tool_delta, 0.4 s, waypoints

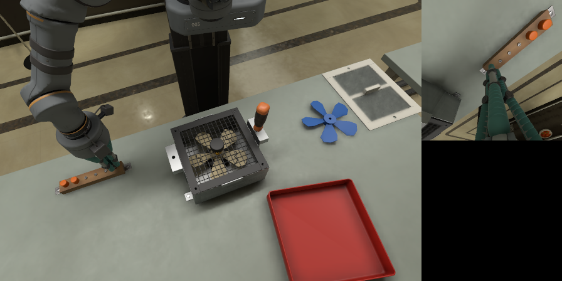R -320 640 296, 0 100 -1, -94 0 -34, 8. Base. Camera 687, -4 86 50, 100 4 0

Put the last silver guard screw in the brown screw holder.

R500500506500500499498
